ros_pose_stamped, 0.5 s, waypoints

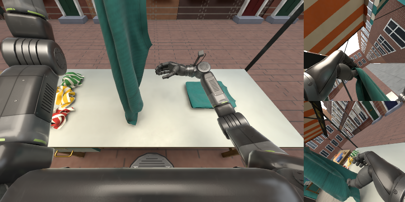R 513 -50 1106, -49 86 -13, 87 50 0, 55, tips 15 12 124, 21 82 126, 4 82 125, -12 82 122, -27 84 109. L 432 103 1551, -23 -85 -47, 13 45 -88, 0, tips 15 -38 125, 22 -51 126, 3 -50 125, -12 -47 122, -28 -49 109. Base. Head 0 54. Camera 67 0 1464, 59 0 -81, 0 -100 0
right_pose: {position: {x: 0.5127, y: -0.0496, z: 1.1061}, orientation: {x: -0.378, y: -0.651, z: -0.329, w: 0.570}}
right_gripper: {position: 0.0550}
right_thumb: {thumb_x: 0.0150, thumb_y: 0.0116, thumb_z: 0.1242}
right_index: {index_x: 0.0211, index_y: 0.0816, index_z: 0.1256}
right_middle: {middle_x: 0.0039, middle_y: 0.0817, middle_z: 0.1253}
right_ring: {ring_x: -0.0123, ring_y: 0.0822, ring_z: 0.1216}
right_little: {little_x: -0.0271, little_y: 0.0844, little_z: 0.1094}
left_pose: {position: {x: 0.4324, y: 0.1030, z: 1.5511}, orientation: {x: -0.115, y: -0.849, z: 0.511, w: 0.068}}
left_gripper: {position: 0.0000}
left_thumb: {thumb_x: 0.0153, thumb_y: -0.0377, thumb_z: 0.1249}
left_index: {index_x: 0.0220, index_y: -0.0505, index_z: 0.1257}
left_middle: {middle_x: 0.0031, middle_y: -0.0502, middle_z: 0.1250}
left_ring: {ring_x: -0.0122, ring_y: -0.0468, ring_z: 0.1216}
left_little: {little_x: -0.0279, little_y: -0.0491, little_z: 0.1094}
base: {forward: 0.0000, left: 0.0000, turn_left: 0.000}
head: {pan: -0.002, tilt: 0.942}

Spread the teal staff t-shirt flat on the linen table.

right_pose: {position: {x: 0.5105, y: -0.0131, z: 1.1045}, orientation: {x: -0.269, y: -0.704, z: -0.232, w: 0.614}}
right_gripper: {position: 0.0549}
right_thumb: {thumb_x: 0.0151, thumb_y: 0.0114, thumb_z: 0.1242}
right_index: {index_x: 0.0211, index_y: 0.0817, index_z: 0.1256}
right_middle: {middle_x: 0.0039, middle_y: 0.0819, middle_z: 0.1254}
right_ring: {ring_x: -0.0122, ring_y: 0.0820, ring_z: 0.1216}
left_pose: {position: {x: 0.4324, y: 0.1036, z: 1.5511}, orientation: {x: -0.115, y: -0.849, z: 0.511, w: 0.068}}
left_thumb: {thumb_x: 0.0190, thumb_y: -0.0708, thumb_z: 0.1083}
left_index: {index_x: 0.0193, index_y: -0.0305, index_z: 0.1167}
left_middle: {middle_x: 0.0046, middle_y: -0.0415, middle_z: 0.1200}
left_ring: {ring_x: -0.0122, ring_y: -0.0474, ring_z: 0.1216}
left_little: {little_x: -0.0278, little_y: -0.0491, little_z: 0.1094}
base: {forward: 0.0000, left: -0.0001, turn_left: 0.000}
